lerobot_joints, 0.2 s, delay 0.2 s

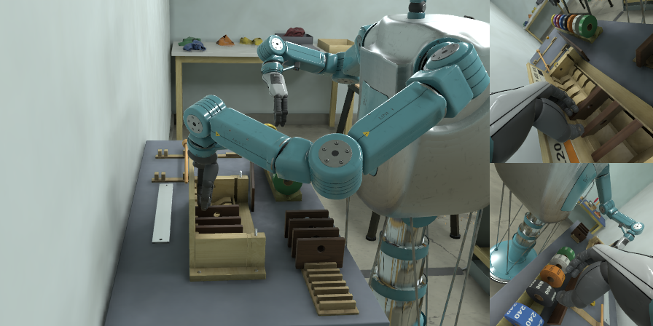R joints -8 65 18 120 105 -91 -65, 293 -343 174, 0 0 -100, -2 100 0, 40, tips 15 19 124, 24 74 125, 6 74 125. L joints 59 24 -50 79 70 -84 -50, 519 123 111, 8 20 -98, -2 98 20, 26, tips 15 -27 124, 24 -65 125, 7 -69 126. Torso joints 383. Base. Camera 530 1236 601, -8 -94 -34, -100 8 3
{"right_j1.pos": -7.7, "right_j2.pos": 65.2, "right_j3.pos": 18.2, "right_j4.pos": 120.2, "right_j5.pos": 105.4, "right_j6.pos": -91.4, "right_j7.pos": -64.7, "right_grip.pos": 42, "right_thumb_x.pos": 15.0, "right_thumb_y.pos": 19.2, "right_thumb_z.pos": 124.2, "right_index_x.pos": 23.6, "right_index_y.pos": 74.4, "right_index_z.pos": 125.4, "right_middle_x.pos": 6.1, "right_middle_y.pos": 74.3, "right_middle_z.pos": 125.0, "left_j1.pos": 59.0, "left_j2.pos": 23.9, "left_j3.pos": -50.2, "left_j4.pos": 79.2, "left_j5.pos": 69.8, "left_j6.pos": -84.0, "left_j7.pos": -50.2, "left_grip.pos": 27, "left_thumb_x.pos": 15.0, "left_thumb_y.pos": -26.9, "left_thumb_z.pos": 124.1, "left_index_x.pos": 23.7, "left_index_y.pos": -65.4, "left_index_z.pos": 125.0, "left_middle_x.pos": 6.7, "left_middle_y.pos": -69.5, "left_middle_z.pos": 126.1, "t1.pos": 383.0, "forward.pos": 0.0, "left.pos": 0.0, "turn_left.pos": 0.0}

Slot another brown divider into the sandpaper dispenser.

{"right_j1.pos": -7.5, "right_j2.pos": 65.3, "right_j3.pos": 17.9, "right_j4.pos": 120.1, "right_j5.pos": 105.4, "right_j6.pos": -91.3, "right_j7.pos": -64.6, "right_grip.pos": 42, "right_thumb_x.pos": 15.2, "right_thumb_y.pos": 19.7, "right_thumb_z.pos": 124.4, "right_index_x.pos": 23.6, "right_index_y.pos": 74.6, "right_index_z.pos": 125.4, "right_middle_x.pos": 6.0, "right_middle_y.pos": 74.9, "right_middle_z.pos": 125.2, "left_j1.pos": 56.7, "left_j2.pos": 25.4, "left_j3.pos": -50.8, "left_j4.pos": 82.4, "left_j5.pos": 67.5, "left_j6.pos": -81.3, "left_j7.pos": -50.6, "left_grip.pos": 28, "left_thumb_x.pos": 14.9, "left_thumb_y.pos": -26.9, "left_thumb_z.pos": 124.1, "left_index_x.pos": 24.9, "left_index_y.pos": -71.0, "left_index_z.pos": 126.3, "left_middle_x.pos": 6.7, "left_middle_y.pos": -67.2, "left_middle_z.pos": 125.1, "t1.pos": 382.7, "forward.pos": 0.2, "left.pos": 0.0, "turn_left.pos": 0.0}
